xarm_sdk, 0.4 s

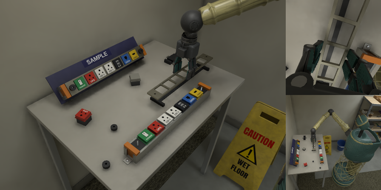R 649 -400 927, 0 1 -100, -100 8 0, 58. Base. Camera 278 399 1523, 45 -61 -65, -79 -61 2
arm.set_servo_cartesian([649.3, -399.8, 926.9, 179.8, 0.6, -94.8])
arm.set_gripper_position(438)
base.move(0.0, 0.0, 0.0)

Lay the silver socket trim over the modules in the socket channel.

arm.set_servo_cartesian([620.3, -325.6, 938.5, 179.6, 0.6, -94.8])
arm.set_gripper_position(394)
base.move(-0.1, 0.0, 0.0)
